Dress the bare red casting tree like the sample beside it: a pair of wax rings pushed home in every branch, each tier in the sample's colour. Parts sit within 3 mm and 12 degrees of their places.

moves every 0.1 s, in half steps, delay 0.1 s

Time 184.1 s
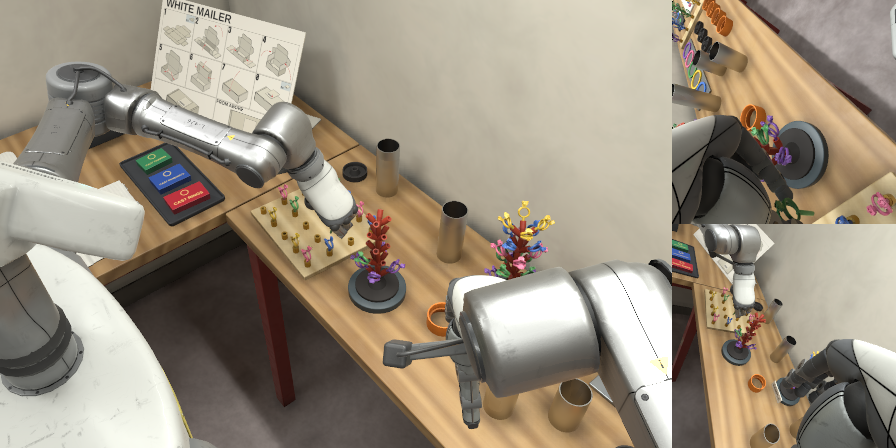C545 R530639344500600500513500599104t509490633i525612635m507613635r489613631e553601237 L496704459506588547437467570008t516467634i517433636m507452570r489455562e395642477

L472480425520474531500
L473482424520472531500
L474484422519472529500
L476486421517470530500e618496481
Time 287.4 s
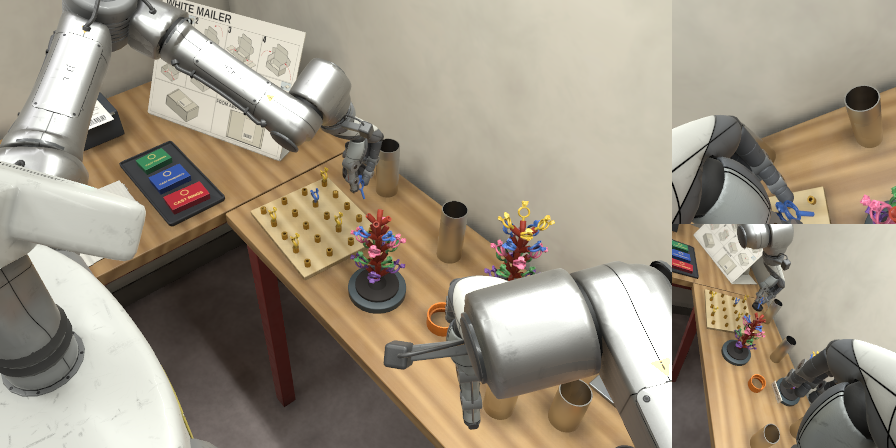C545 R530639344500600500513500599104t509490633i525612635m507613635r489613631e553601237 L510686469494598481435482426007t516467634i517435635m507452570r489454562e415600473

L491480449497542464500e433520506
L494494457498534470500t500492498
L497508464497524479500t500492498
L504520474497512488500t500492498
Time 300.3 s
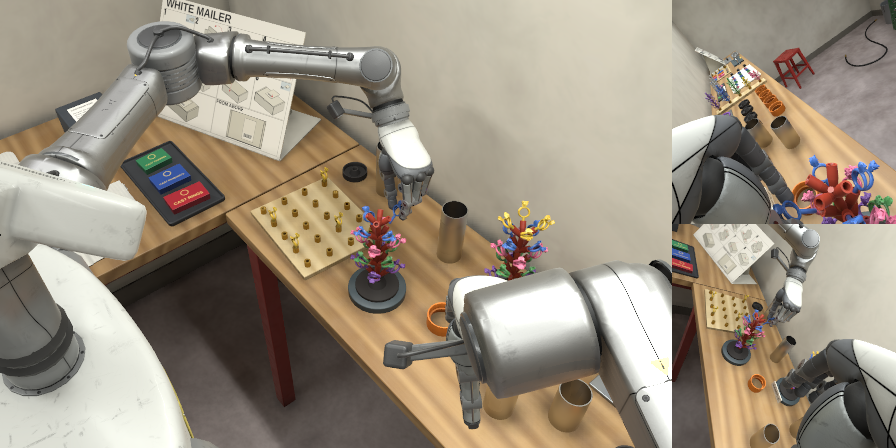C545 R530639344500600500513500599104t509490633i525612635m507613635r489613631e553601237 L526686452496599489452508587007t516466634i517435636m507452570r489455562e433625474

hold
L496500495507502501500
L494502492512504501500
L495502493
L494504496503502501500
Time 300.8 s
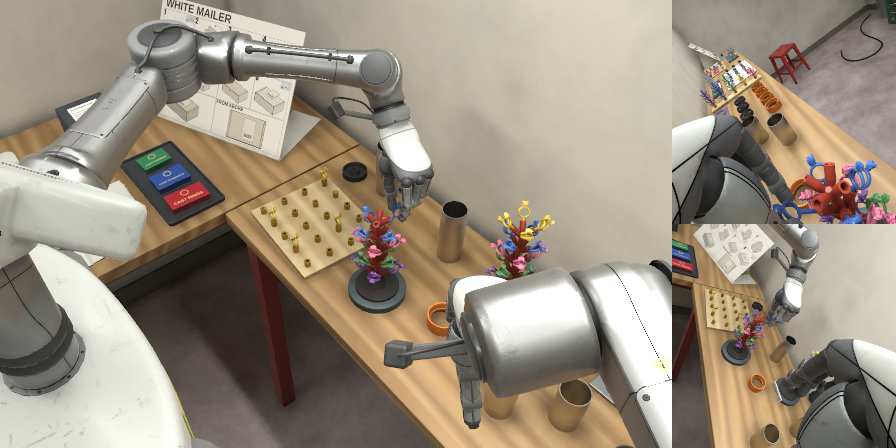C545 R531639344500600500513500599104t509490633i525612635m507613635r489613631e553601237 L525687451495600493453503588007t516466634i517435636m507452570r489455562e433624474

L492506497
L492506497
L495502498
hold
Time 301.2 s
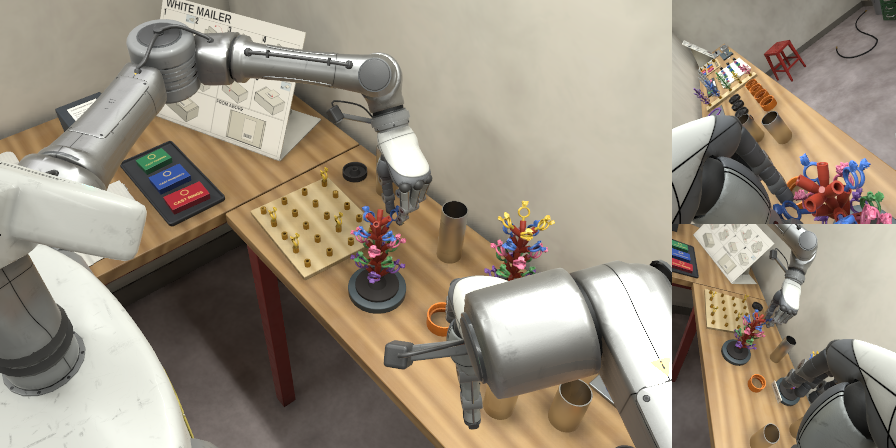C545 R531639344500600500513500599104t509490633i525612635m507613635r489613631e553601237 L524688450494600495454502589007t516466634i517435636m507452570r489455562e433624474

hold
L495502498499500503500
L492508497498500505500
L494508496498500505500
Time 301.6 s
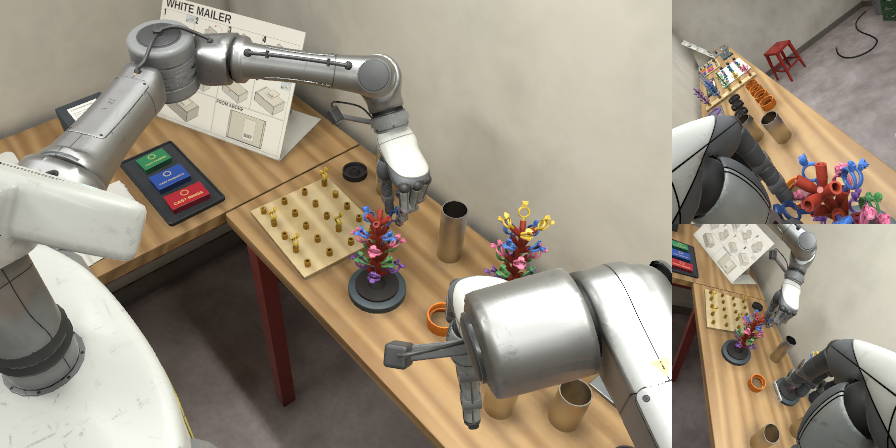C545 R531639344500600500513500599104t509490633i525612635m507613635r489613631e553601237 L524689450493600494453502588007t516466634i517435636m507452570r489455562e433624474

L494506496497500503500
hold
hold
hold
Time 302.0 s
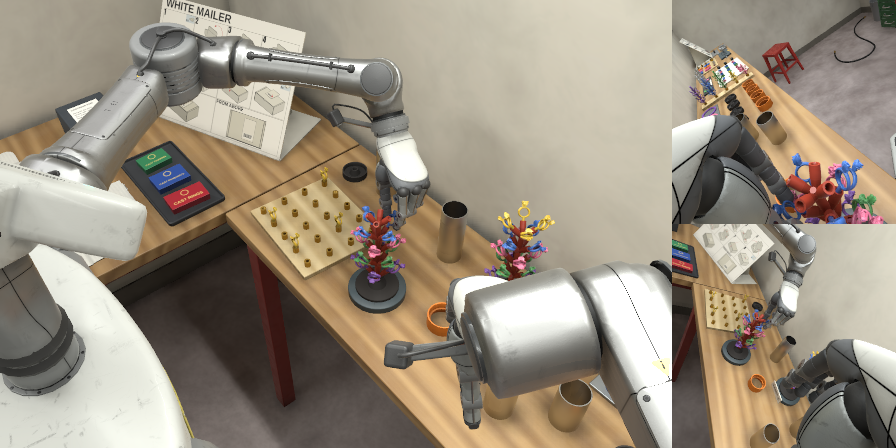C545 R531639344500600500513500599104t509490633i525612635m507613635r489613631e553601237 L523690450491599492453502588007t516466634i517435636m507452570r489455562e434625474

hold
hold
L497500499
hold
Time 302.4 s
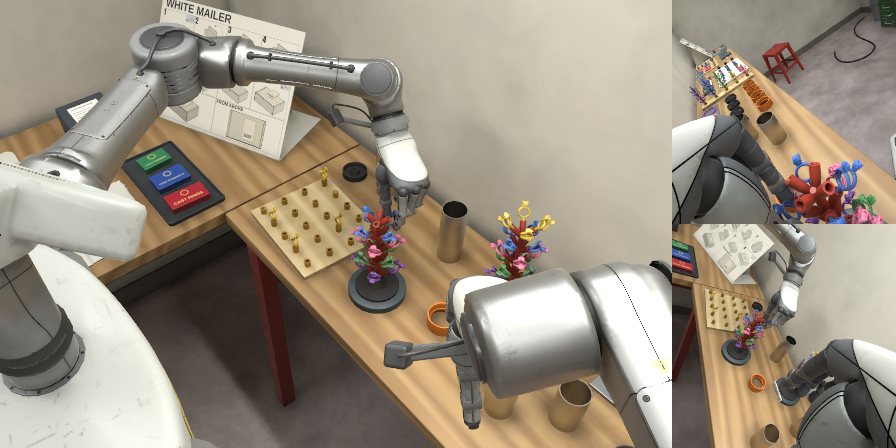C545 R531639344500600500513500599104t509490633i525612635m507613635r489613631e553601237 L523690450491599493453502588007t516466634i517435636m507452570r489455562e434625474

L496500500
hold
hold
L497500499
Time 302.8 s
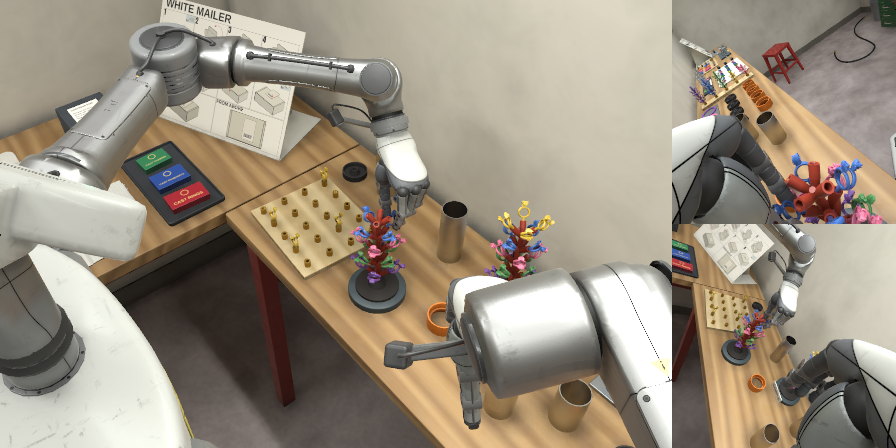C545 R531639344500600500513500599104t509490633i525612635m507613635r489613631e553601237 L523690450491599493453502588007t516466634i517435636m507452570r489455562e433625474

Lt500496499i500504499
Lt500499500i500501500
Lt500501500i500499500
hold
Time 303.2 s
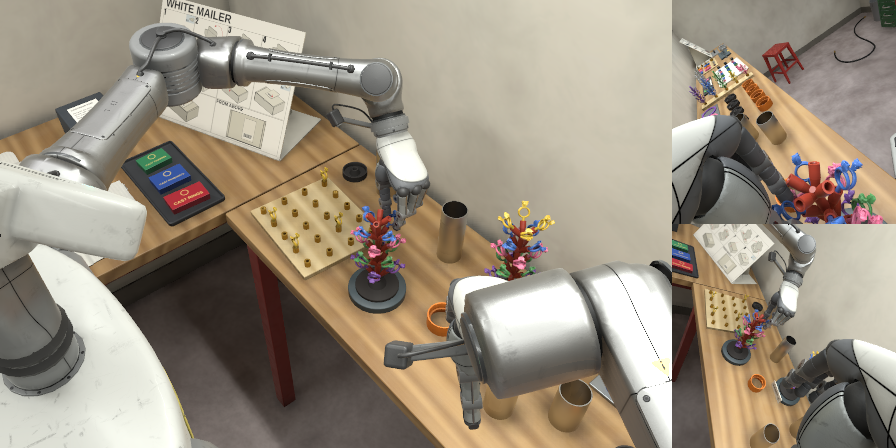C545 R531639344500600500513500599104t509490633i525612635m507613635r489613631e553601237 L523690450491599493453502588008t516467635i517434636m507452570r489455562e434625474

Lt500501500i500499500
Lt500501500i500499500
Lt499504500i499496500
Lt499503500
Lt500501500m500500502r500501503
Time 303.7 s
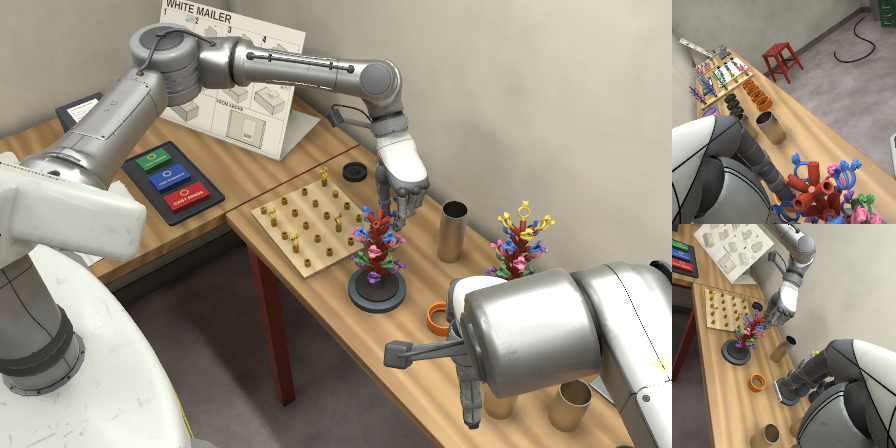C545 R531639344500600500513500599104t509490633i525612635m507613635r489613631e553601237 L523691450491599492453502588012t515470635i516432636m507452570r489455562e433625474

Lt500498500r500501506
L503490501m499501507r500501506
L511478506i500501499r500501505
L519466514m500499505r500501504
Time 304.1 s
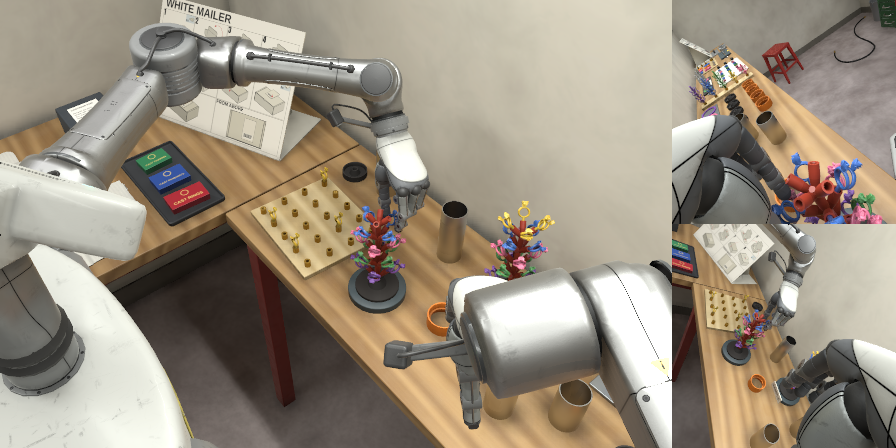C545 R531639344500600500513500599104t509490633i525612635m507613635r489613631e553601237 L523690450491599492453502588013t515470635i516428636m507453573r489456567e434625474

L520458520499498498500m500499504e525482491
L507466532497496493500
L483484547494496487500
L451504563494494481500m500500501
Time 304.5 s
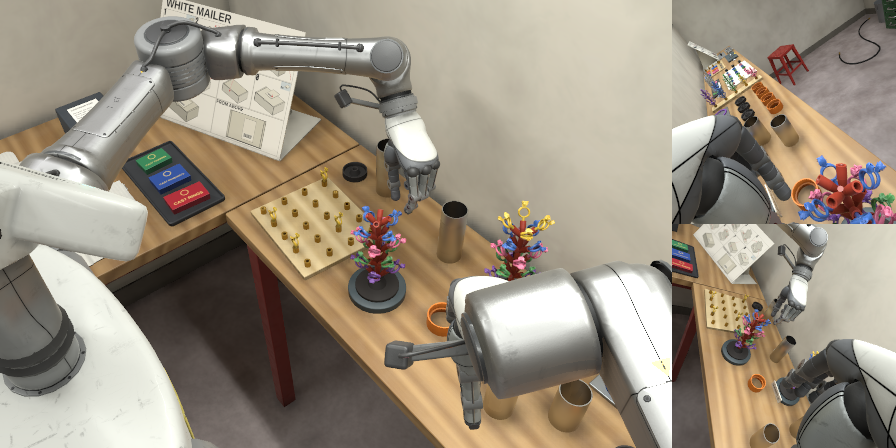C545 R531639343500600500513500599104t509490633i525612635m507613635r489613631e553601237 L527683454493599491452504588012t515469635i516429635m507453579r490457571e436622473

L424524575497494479500
L406540574502494480500e397518519
L398552560505496482500
L393558540510496487500
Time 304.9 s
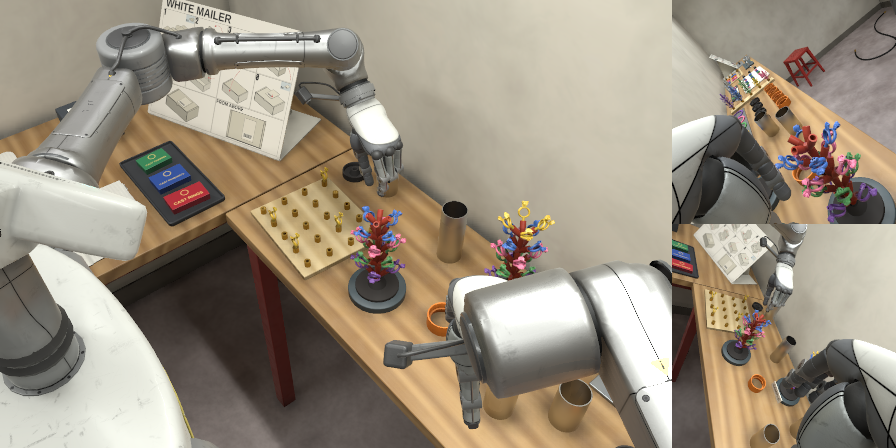C545 R530639344500600500513500599104t509490633i525612635m507613635r489613631e553602237 L514687469508599490450513586012t515469635i516429635m507453580r489457571e417626478

L390564524511496491500
L396566506514498492500
L405566492515498495500e420496491
L418560481513500499500e439490490
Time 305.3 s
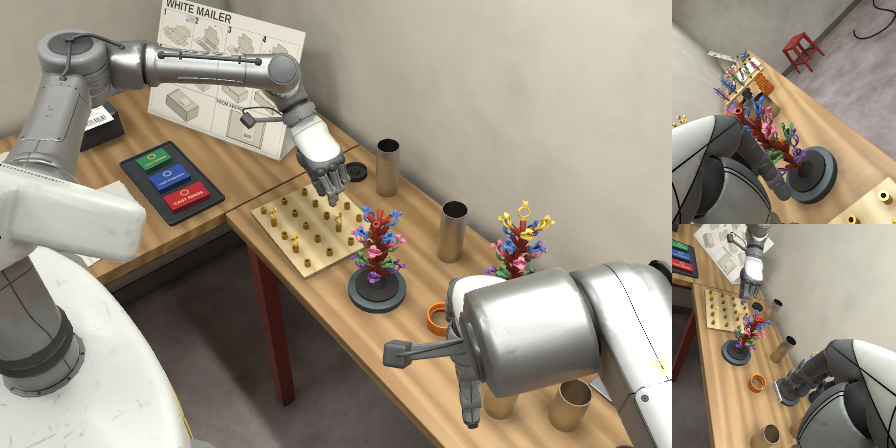C545 R530639344500600500513500599104t509490633i525612635m507613635r489613631e553602237 L491701476517599498449510585012t515469635i516429635m507453580r489457571e393628478

L435550476510500498500
L457542477506500499500
L477532486504500500500
L490520493
